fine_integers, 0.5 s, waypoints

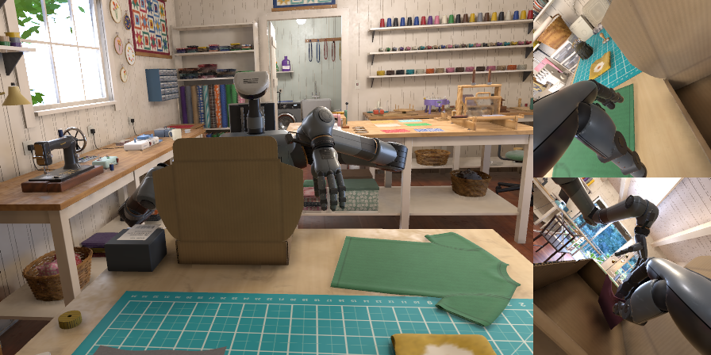R 485 -134 77, 28 60 -75, 2 78 63, 0, tips 17 41 123, 24 57 124, 6 55 125, -13 51 121. L 544 128 141, 0 0 -100, -100 0 0, 96, tips 17 13 122, 29 -106 123, 6 -107 125, -18 -107 121. Base. Camera 1577 -136 470, -96 11 -24, 12 99 -4
48521,-13364,7724,1634,27165,9557,0,1727,4093,12318,2442,5708,12378,560,5495,12499,-1292,5099,12124,54414,12757,14077,22210,-22211,-4,9600,1695,1267,12195,2906,-10599,12348,560,-10691,12459,-1799,-10701,12099,0,0,0

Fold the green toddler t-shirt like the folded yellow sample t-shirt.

48524,-13361,7722,1636,27170,9555,4015,1731,1911,12322,2643,7759,12429,560,7486,12476,-1520,7311,12119,54401,12759,14091,22210,-22212,-1,9600,1695,1267,12195,2906,-10599,12348,560,-10691,12459,-1799,-10701,12099,0,1,0
